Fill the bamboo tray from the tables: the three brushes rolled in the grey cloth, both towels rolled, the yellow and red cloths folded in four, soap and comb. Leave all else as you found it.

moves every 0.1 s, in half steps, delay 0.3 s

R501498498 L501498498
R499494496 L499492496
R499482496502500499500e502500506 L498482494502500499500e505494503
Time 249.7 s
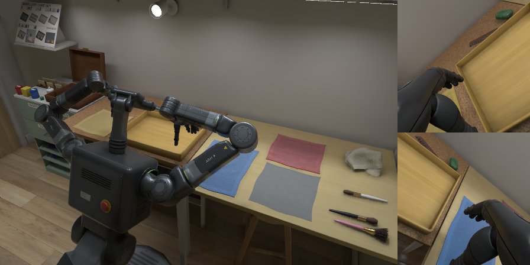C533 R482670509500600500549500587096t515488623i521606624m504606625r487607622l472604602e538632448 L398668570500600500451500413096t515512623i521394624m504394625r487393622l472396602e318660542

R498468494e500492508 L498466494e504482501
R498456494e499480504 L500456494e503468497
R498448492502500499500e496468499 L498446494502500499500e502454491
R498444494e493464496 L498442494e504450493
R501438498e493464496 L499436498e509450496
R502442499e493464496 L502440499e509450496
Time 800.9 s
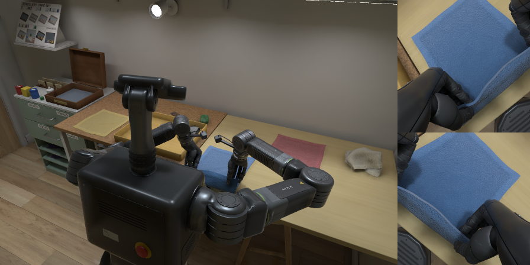C533 R531701471471586458522549585000t515530624i520545624m504546625r487547621l472549610e584647404 L493701489486586451447451430000t516469624i523454624m504454625r488453621l472451609e413675482

R507518511480500509500 L505516511480500509500e525480510
R505516511480500509500 L505514511482500509500e524474512
L502510508489500505500e515482509
R501502502
L499498498500500500500
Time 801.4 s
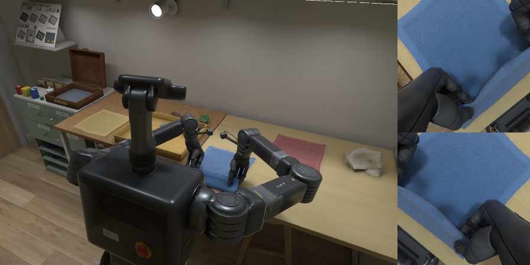C533 R533705473462573442516566573000t515530624i520545624m504545625r487547621l472549610e579650411 L494705492478572434453433442000t516469624i523454624m504454625r488453621l472451609e421672483

R499498498500500500500
hold
hold
hold
hold
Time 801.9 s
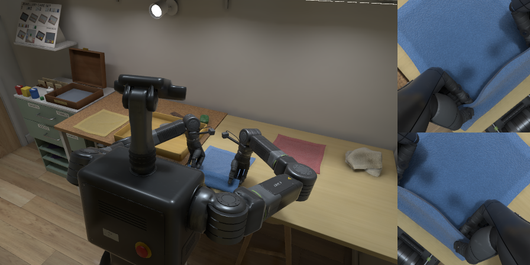C533 R533706474461568438514571569000t515530624i520545624m504545625r487547621l472549610e577651413 L495706493476568431455429446000t516469624i523454624m504454625r488453621l472451609e423669484

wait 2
R500498500511500493500t501514496i500495498m500499499r500502501l500502500 L500498500511500495500t501485495i498506497m500502498r500498501l500498501
R501498502524500488500t501505499i501508502m500510501r500510501l498509501e520488480 L501498502522500490500t500495498i499494501m500491500r499491501l498491501
R502496501531500486500t500495501i500520503m500523503r500519501l499521501 L499498502529500486500t499505500i500481502m500481501r499480501l499480501
R502498501531500486500t500491501i500521502m500524501r499521500l500519500 L499498502531500486500t499509501i499475502m500478501r499478500l500478500
R501498502531500486500i499522499m500517499r501515500l501514499 L501498502531500486500t500511501i499478500m500483500r501484500l501486499
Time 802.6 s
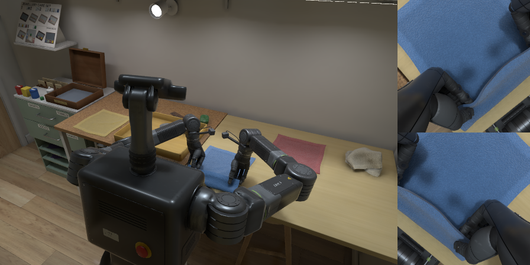C533 R533707475462571441516568572001t515530624i521545624m504546625r487548622l472550610e578650411 L495707493478572434453433443000t516469624i522454624m504453625r488452622l472450610e420670484

R499500502531500486500i500513498m500510498r501509499l501507499 L502500501531500486500i499487499m500490500r501491499l501493499
R501502502529500486500m500508500r501505500l501505499 L501500502529500486500t500502500i500496499m500493500r501494500l501496499
R501502502528500489500i500502500r500504500 L501502502528500487500m500494501r500495500
R501502502528500489500m500505501r500503500 L499502502528500487500i500499500r500496500
R501502502528500489500 L501502502528500487500
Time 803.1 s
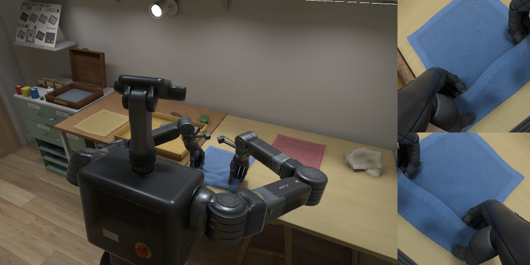C533 R534707476473589463523543587034t515522625i521571625m504570624r488571621l471572610e583649404 L496707495488589456446456428034t515478624i521429626m504431625r488430621l472428609e412673483

R501502502528500487500 L501504502528500487500
R501502502526500487500 L501502502526500487500
R500500500516500492500m500501501r500499500 L500502500516500492500r500501500
Rt500501500 L500500500r500502500
Li500501500
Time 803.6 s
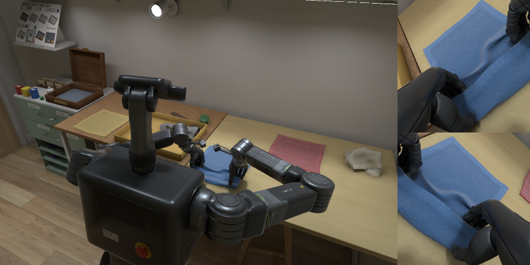C533 R535708478483597485526519595037t515521625i521572625m504574625r488574621l472574609e586651399 L496708497499597478442481420036t515478625i521428625m504427625r488425621l472425609e405675481

Rm500498500
Rt499499500m500498500 Lm500499500
Rm500498500
hold
Lm500500501
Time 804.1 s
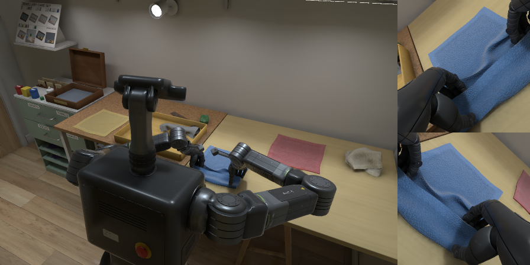C533 R535708478486598490526514595035t515523625i521572625m504573625r488573621l472574609e586651399 L497708497501598482442486420036t515478625i521428625m504427625r488427621l472425609e404676481

Rt500498499
R499496498493500504500t500492499i500505500m499506500r500505500l500506500e498490507 L499496498493500504500t500506500i500494500m500494501r500495500l500495500
R501492498480500509500t500485499i500511500m499513500r500511500l500510500e494482516 L500490500480500509500t500511500i500488500m500487500r500489500l500489500
R504486499469500514500t501478499i500516500m499521499r500516500l501513500 L502486499469500514500t500516500i500484500m501479499r500484500l501487500
R504484501463500518500t501481500i500517500m500526498r500517500l501513499 L504484499463500518500t500518500i500482500m501474498r500482500l501487499
R502486499471500514500t500485500i500516500m500528497r500515500l501512497 L503486497471500514500t500517500i500484500m501473497r500484500l500489497
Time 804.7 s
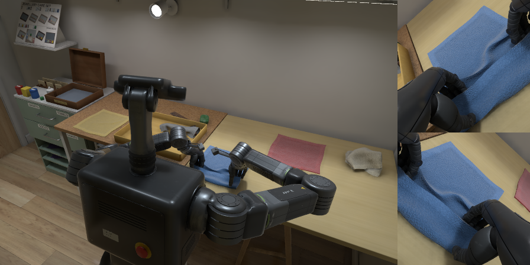C533 R535708478484598487526517595040t515519624i521575625m504574625r488575621l472577609e586651399 L496708497499598479442483420040t515481625i521426625m504425626r488425621l472423609e405676481

R497490495t500493501m500523497r500511500 L498492492m500477497r500488500l500492497
R495496489498500501500m500518498r500507500l499506497 L496498491m500482498r500491500l499494497
R495500487i500502500r499505500 L493500489502500499500r499494500
R495500489502500499500m501507500 L495502489m500492500l499495498
R496500491502500499500m501503501 L495502489502500499500m500496500r499499500
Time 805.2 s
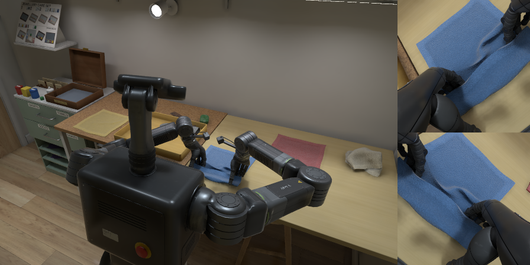C533 R535705477475591467523539589090t515495624i521598625m504603623r488598622l474593608e584647404 L497705496490591460445461426089t515504625i521402626m505397623r488401621l473407608e413671484

R495500489503500497500i500499500m501500502r500499500 L493502489502500499500m500499501r499501500
R493500487m501497502r500498500 L493500487502500499500m500502502r500503500
R492500486502500499500m501494502r500498500 L493500487502500499500m500506502r500503500
R495498487502500499500m500492502r500498500 L493500487502500499500m500508502r500503500
R495498487504500499500m500492502 L493498487501500498500m499508501
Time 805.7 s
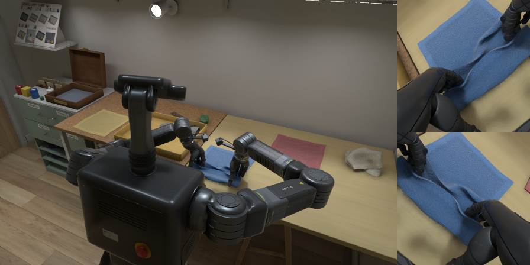C533 R534704475476592469524536590094t515495624i521598625m504610623r487601621l473595607e585647402 L496704494491592462445464425094t515505625i521402626m504389623r487397621l472402606e411672483

R495496489m499493501 L495496489503500497500m499507501
R496496491502500499500 L496496491m500506501r500501500
Lm500503500
hold
hold
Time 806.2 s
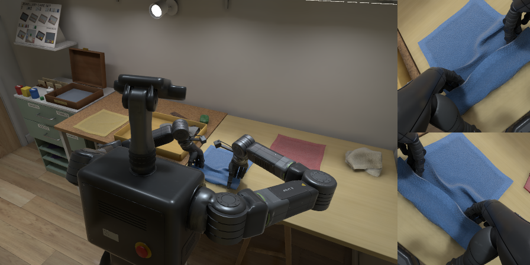C533 R533704472477593471524534591088t515495624i521598625m504599626r487599621l473595607e586647400 L494704491493593464444466424088t515505625i521402626m504401626r487401621l472402605e408673483

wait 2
R499496502502500499500t500503500i500497500m500498499r500497500l500498501 L502496501t500499500i500502500m500503500r500504500l500502501
R500494508t500505500i500495500m500496499r500494500 L507494504501500498500t500496500i500504500m500505500r500506500l500504502
R501492512504500499500i500495500m500496500 L508492508i500504500m500505500r500506500
R501492512t500504500i500496500m500495500r500495500 L508492508503500497500i500504500m500504500l500504501
R499492511504500501500t500503500i500498500m500498500r500494500l500497501 L508492506503500497500t500497500i500503500
R499492511506502500500t500509501i500495501m500497500r500494500l500496501 L508492506503500497500t500497500l500501500
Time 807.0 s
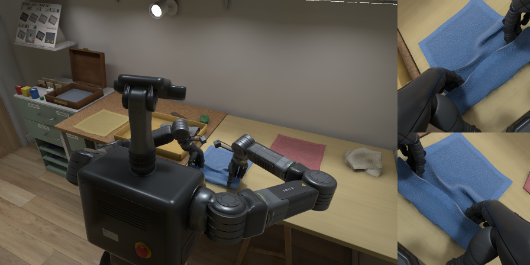C533 R533704473477593472525533591083t515498625i521595625m504596625r487596621l473594608e586647400 L495704491493593464444467424084t515503625i521404626m504404625r487404621l472403606e409673483

R503494510510502497500t500502500i500499500m500499500r500498500l500499501 L506494509509498494500t500497500m500501500r500505500l500503501e497494503
R504496509515500494500t500499500i500501500r500503500l500503499 L506496509514498490500t500500499r500501500l500499500
R506498509519500493500t500497499l500502500 L504498509516500490500t500499500i500501500m500501500r500503500l500502501
R504498509519500495500l500502499 L504498509516500490500t500492500i500505500m500503500r500504500l500503501
R503504503515500496500e506502490 L501504504514500492500t500499500i500500499m501500500r500498500l500499500
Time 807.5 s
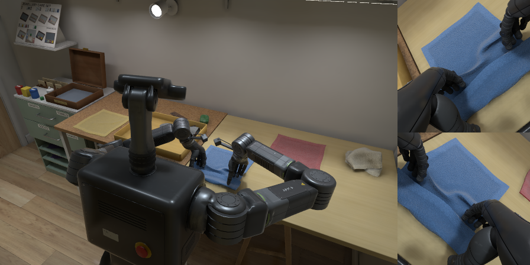C533 R534702477478595478526528593070t515505625i521589626m504592625r487589621l473590609e586647400 L498702494497595469444473422074t515498625i521408626m504408625r487410621l472408608e409672483

R499510496513500495500 L497512497513500495500t500501500i500499500m500499500
R496514493513500495500 L496516493513500495500
R494514491513500495500l499503499 L496512493513500493500
R496514491511500495500 L496514491511500493500
R496514491511500495500 L494514491511500495500
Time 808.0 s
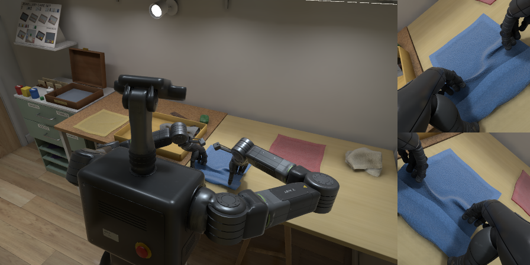C533 R535704478483598491526513596074t515503624i521592626m504592625r487592621l473590609e587649397 L498704496504598481442486420072t515496625i521409625m504409625r487409621l472407608e405675482

R496516493511502495500 L496516491511500495500
R496514493511500495500 L496514493511500495500
R497510495507500496500 L498508494
L497502497
R498498499
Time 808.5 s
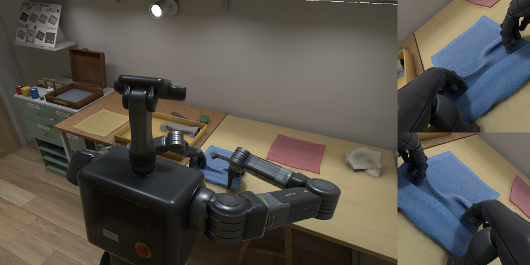C533 R534708477486599500527504596074t515503624i521592626m504592625r487592621l473592608e588652395 L498708495508599490442496419074t515497625i521409626m504408625r487408621l472407608e402677480

hold
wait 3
R498496499
hold
hold
R499498498
